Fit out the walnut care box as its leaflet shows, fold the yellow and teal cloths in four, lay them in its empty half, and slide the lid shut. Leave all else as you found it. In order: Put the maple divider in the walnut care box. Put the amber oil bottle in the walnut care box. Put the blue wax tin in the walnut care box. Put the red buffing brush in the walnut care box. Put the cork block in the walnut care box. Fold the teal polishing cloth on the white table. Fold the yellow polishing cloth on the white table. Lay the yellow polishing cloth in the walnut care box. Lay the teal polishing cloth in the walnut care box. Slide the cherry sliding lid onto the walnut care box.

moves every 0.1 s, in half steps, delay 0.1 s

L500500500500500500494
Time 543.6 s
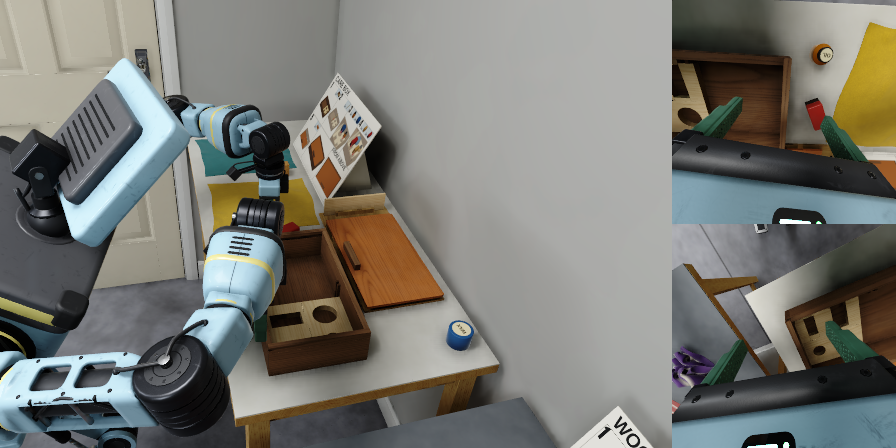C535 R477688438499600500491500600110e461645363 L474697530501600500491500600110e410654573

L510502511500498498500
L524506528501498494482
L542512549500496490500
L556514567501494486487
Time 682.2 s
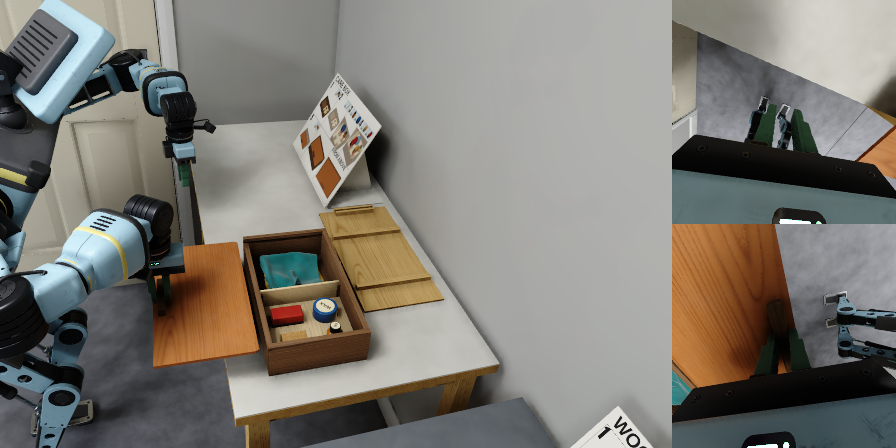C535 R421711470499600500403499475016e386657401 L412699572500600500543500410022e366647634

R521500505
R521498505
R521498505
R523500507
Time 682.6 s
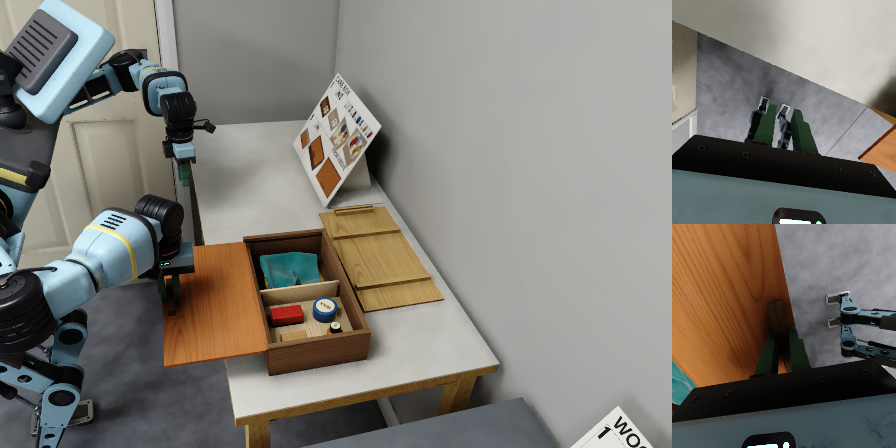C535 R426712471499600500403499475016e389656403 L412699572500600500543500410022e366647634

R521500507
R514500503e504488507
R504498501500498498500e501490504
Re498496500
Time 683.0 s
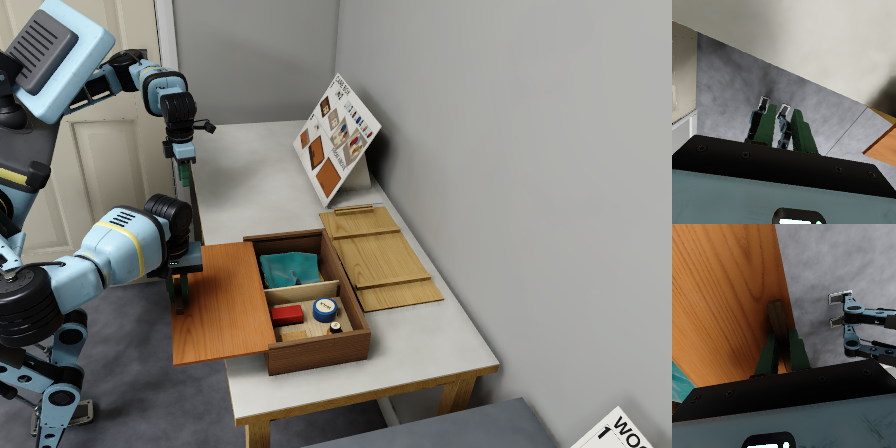C535 R429712472500600500403500475016e391655405 L412700572500600500543500410022e366648634

hold
hold
R519498505
R539498509
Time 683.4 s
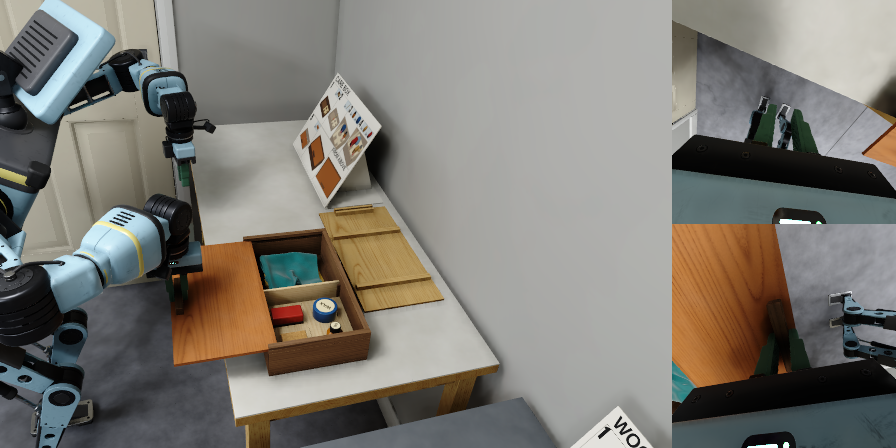C535 R429712472499600500403499474016e391654405 L412699572500600500543500410022e366648634

R554498515
R562500516
R568500518
R568500518
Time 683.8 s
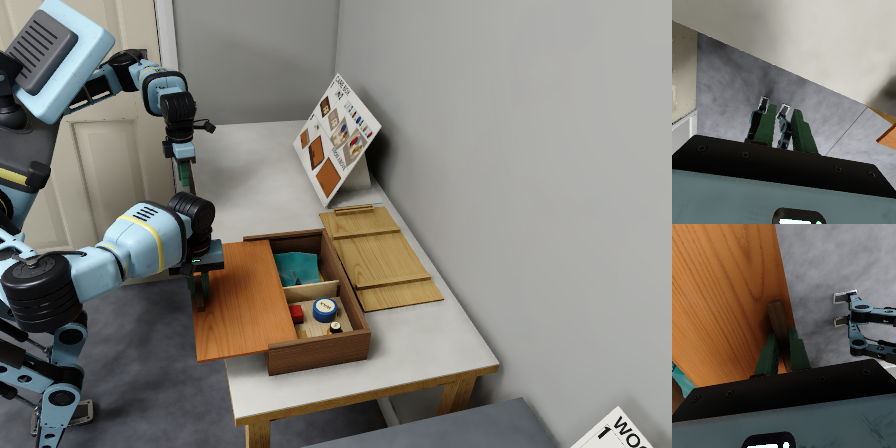C535 R443712476500600500403500474016e398653413 L412699572500600500543500410022e366648634

R570500518
R570500516
R570500516
R568502518e531494552
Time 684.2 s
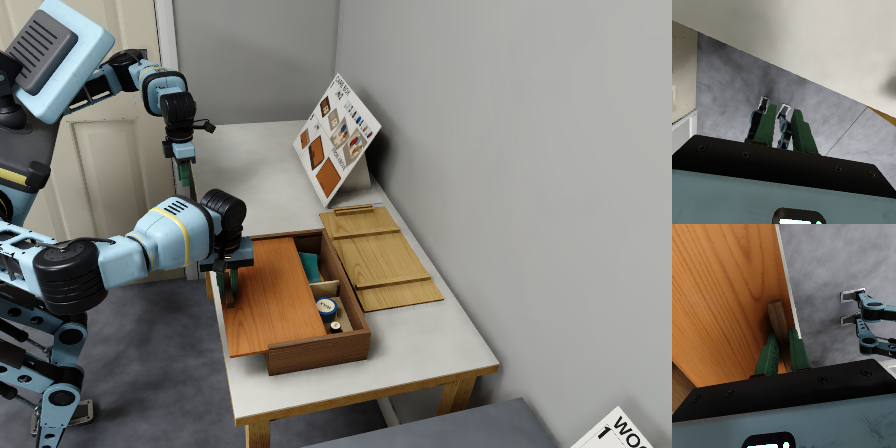C535 R458712480499600500403500474016e406653423 L412699572500600500543500410022e366648634

R564502517
R556502513
R543502510
R529502507
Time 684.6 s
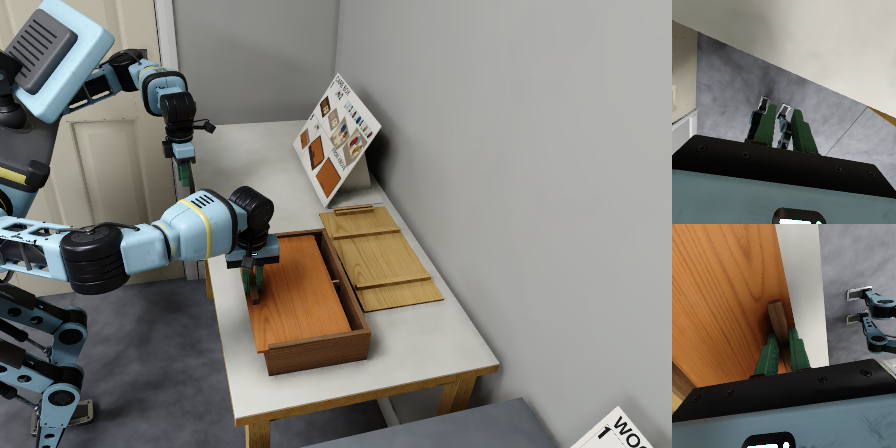C535 R469712483499600500403499474016e410653431 L412700572500600500543500410022e366647634

R521502505
R519502505
R514502503
hold
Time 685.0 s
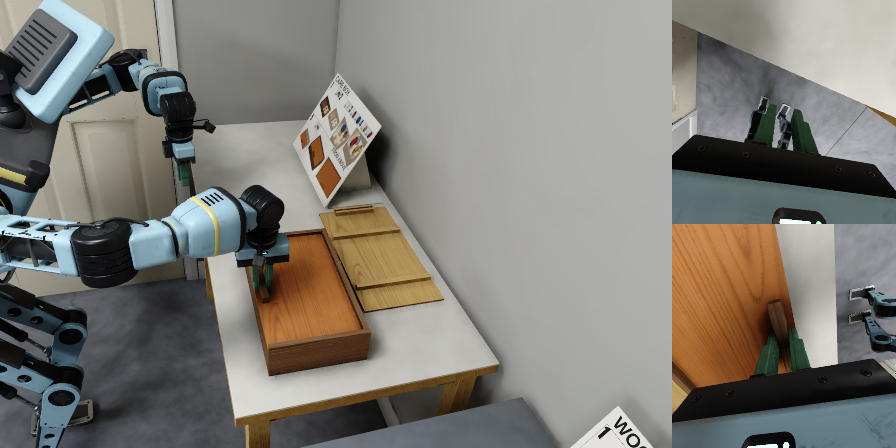C535 R473712484499600500403499474016e412653437 L412699572500600500543500410022e366647634

hold
hold
R504504499500500500520
hold
R500502500
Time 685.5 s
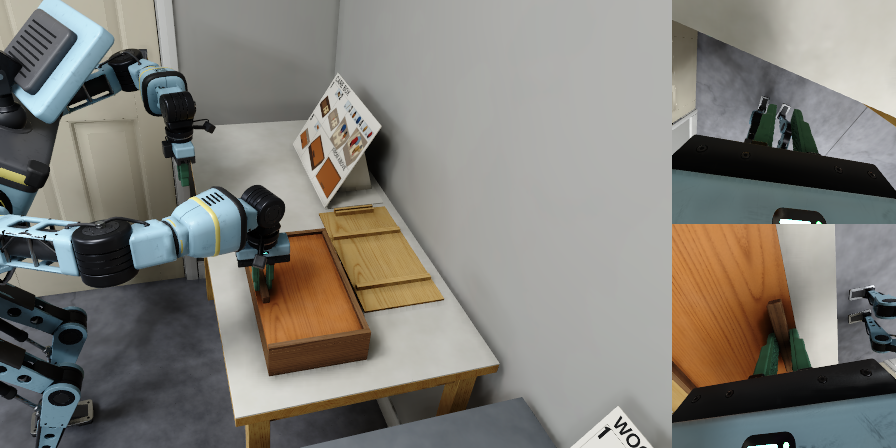C535 R474712484499600500403499474024e412654437 L412699572500600500543500410022e366647634

hold
R498486500
R500466500
R490444498
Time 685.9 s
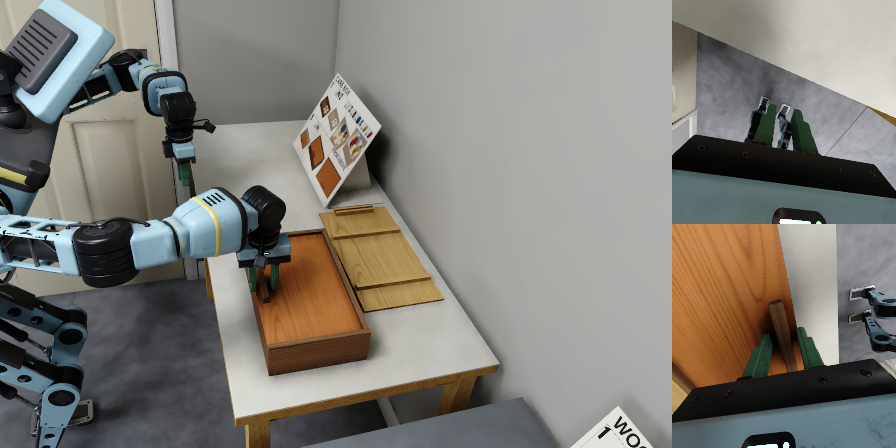C535 R474712484499600500403499474036e412653437 L412699572500600500543500410022e366647634

R473426494
R452424487
R434432483
R434448483
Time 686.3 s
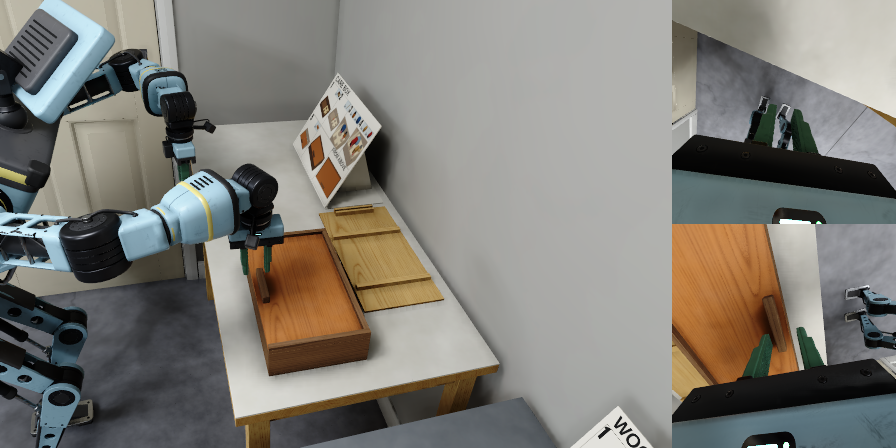C535 R468698482500600500403500474036e409647433 L412699572500600500543500410022e366647634

R450462486
R469478493
R486492497
hold
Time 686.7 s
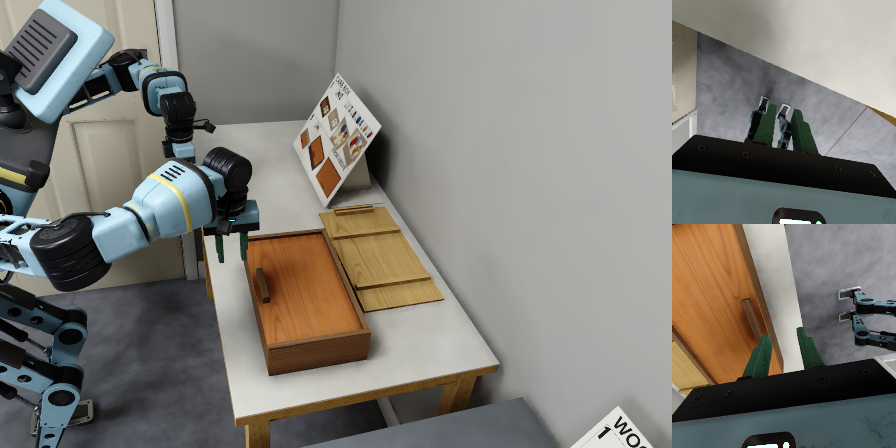C535 R457689479500600500403500474036e404644424 L412699572500600500543500410022e366647634

hold
hold
hold
hold
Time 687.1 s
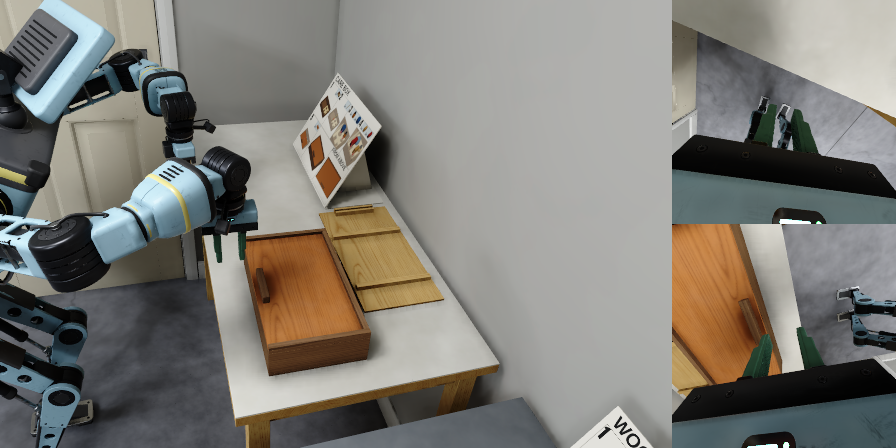C535 R457689479499600500403499474036e404644424 L412699572500600500543500410022e366647634

hold
hold
hold
hold
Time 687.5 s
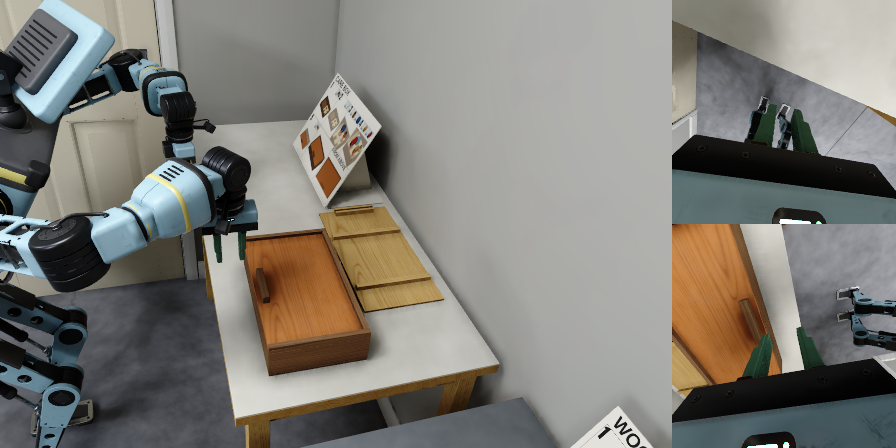C535 R457689479499600500403499474036e404644424 L412699572500600500543500410022e366647634

done
